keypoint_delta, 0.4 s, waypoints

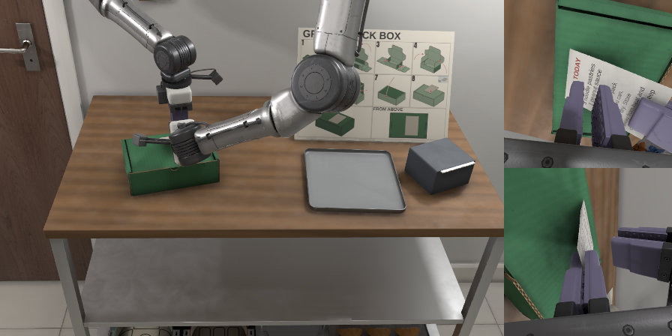R -154 782 1130, -24 50 83, -14 -87 48, 0. L -161 769 1197, 0 100 0, 27 0 -96, 12. Base. Camera 903, 1 61 79, 100 -2 0

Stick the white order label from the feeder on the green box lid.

R502522493500496502501504498 L490522492501501500501501500 B500500500
